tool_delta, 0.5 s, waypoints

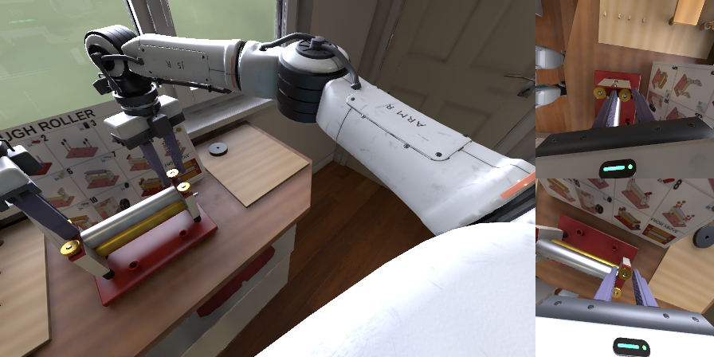R -233 344 363, 0 100 0, 54 0 84, 36. L -396 344 215, 0 100 -1, -83 1 56, 36. Head -30 45. Camera 1362, 0 71 71, 100 0 0

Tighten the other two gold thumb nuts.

R500500500500500500467 L500500500500500500464 E501500
